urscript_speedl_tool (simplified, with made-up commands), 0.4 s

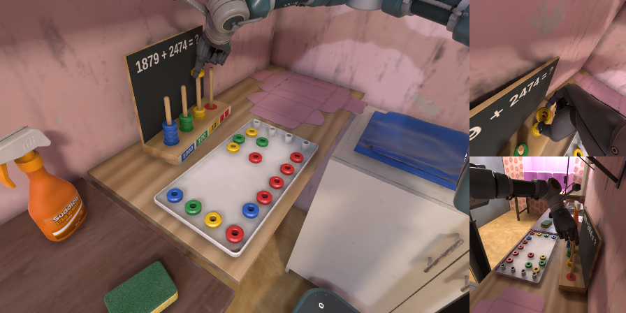R -78 277 668, -37 93 6, 15 0 99, 19, tips 15 23 124, 15 70 125, 6 44 66, -10 41 59, -21 40 53. Camera 457, 4 65 76, 100 -6 0

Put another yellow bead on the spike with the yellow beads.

speedl(in_tool([-0.008, -0.001, 0.019, 0.00, 0.00, 0.00]), a=5)
rq_move(245)
set_thumb([0.000, 0.000, 0.000])
set_index([0.000, 0.000, 0.000])
set_middle([0.000, 0.000, 0.000])
set_ring([0.000, 0.000, 0.000])
set_little([0.000, 0.000, 0.000])
